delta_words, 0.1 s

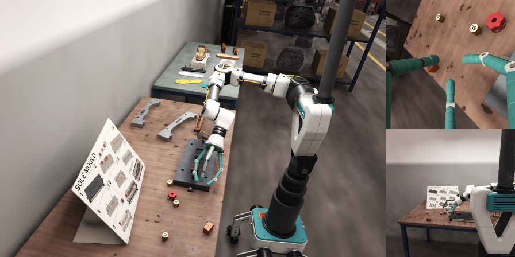R 91 794 828, -30 61 -73, 18 79 59, 42, tips 0 -27 199, 24 14 200, -24 13 199. Base. Camera 900, 4 55 84, 100 -7 0

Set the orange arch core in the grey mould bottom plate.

R right 9 down 11 near 70 cw 7 tipright 1 close 1t500500500i500500500m499500500 B500500500
